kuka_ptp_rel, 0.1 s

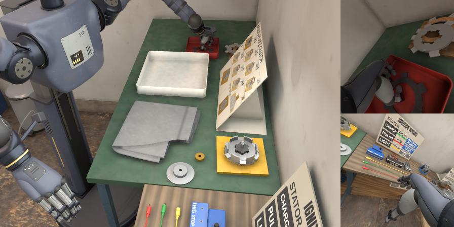R joints -4 142 -34 123 -17 3 148, 415 -447 1052, 0 0 -100, 100 0 0, 96, tips 15 -12 123, 21 106 124, 4 106 125, -13 107 122, -28 104 102. L joints 49 100 -91 91 47 -47 105, 298 721 850, 0 0 -100, -15 -99 0, 18, tips 17 -24 107, 17 -70 107, 6 -44 71, -10 -41 62, -22 -40 56. Torso joints 724. Camera 892 -688 1705, -39 65 -65, 87 49 -4

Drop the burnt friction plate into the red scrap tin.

L: PTP_REL {A1 0.10, A2 0.35, A3 0.31, A4 0.32, A5 0.25, A6 -0.28, A7 -0.39}
L: GRIP(12.8)
L: SET_thumb({thumb_x 1.0, thumb_y -3.8, thumb_z -2.1})
L: SET_index({index_x 1.3, index_y 4.0, index_z -1.1})
L: SET_middle({middle_x 0.0, middle_y 0.2, middle_z -2.2})
L: SET_ring({ring_x 0.0, ring_y -0.5, ring_z -1.5})
